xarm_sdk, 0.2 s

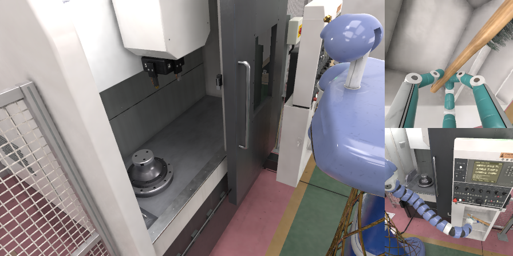R 279 -943 1073, 92 -20 -32, -32 6 -95, 6, tips 0 -19 146, 6 5 142, -4 5 146. Camera 49 821 2113, 53 -65 -55, -81 -57 -11
arm.set_servo_cartesian([278.7, -942.6, 1072.6, -108.9, -0.4, -102.2])
arm.set_gripper_position(36)
arm.move_thumb(0.0, -18.9, 145.9)
arm.move_index(5.7, 5.4, 142.4)
arm.move_middle(-4.4, 4.6, 146.1)

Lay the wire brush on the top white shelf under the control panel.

arm.set_servo_cartesian([320.6, -941.8, 1066.5, -108.1, -1.1, -98.7])
arm.set_gripper_position(67)
arm.move_thumb(-2.0, 6.1, 131.9)
arm.move_index(-7.7, -17.4, 126.2)
arm.move_middle(14.6, -3.5, 134.1)
